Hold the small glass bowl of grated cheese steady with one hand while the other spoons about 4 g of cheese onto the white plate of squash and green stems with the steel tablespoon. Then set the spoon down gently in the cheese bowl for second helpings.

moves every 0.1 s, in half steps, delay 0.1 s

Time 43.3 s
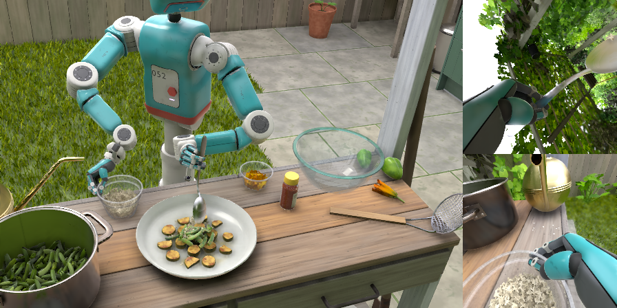C535 R429714507519556420402517489000t510527581i514533583m502532582r491529580l482530572e409668571 L495683498574488434563548561000t508469578i513475574m503478551r493474568l487475536e529685551

hold
L498496504503500503500
L495492507504502507500
L492486509507504517500
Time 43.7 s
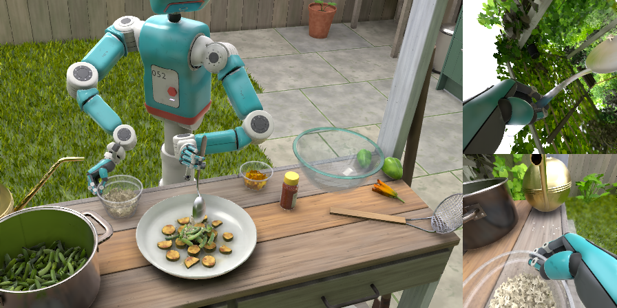C535 R429714507519556420402517489000t510527581i514533583m502532582r491529580l482530572e409668571 L495682498574490434562548562000t508469578i513475574m503478551r493474568l487475536e529685551

L489482512510504526500
L489478512514504531500
L487478509516506534500
L487478503519506534500
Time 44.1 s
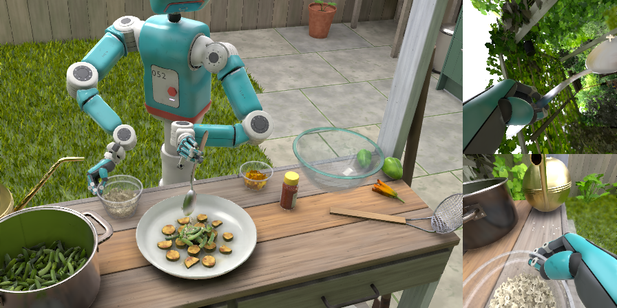C535 R429714507519556420402517489000t510527581i514533583m502532582r491529580l482530572e409668571 L493679500572510431554554565000t508469578i513475574m503478551r493474568l487475536e529685551

L486480499519506534500
L486482494521504532500
L485484489522504531500
L484486485522504531500e477494480
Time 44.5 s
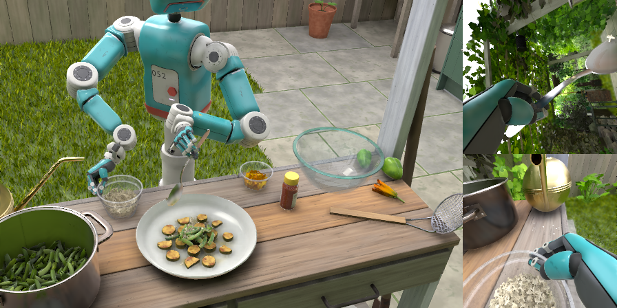C535 R429714507519556420402517489000t510527581i514533583m502532582r491529580l482530572e409668571 L490676498564538433543555571000t508469578i513475574m503478551r493474568l487475536e526686549

L483490481525504531500
L483492478527502530500
L483494478527502527500
L483498478528500526500
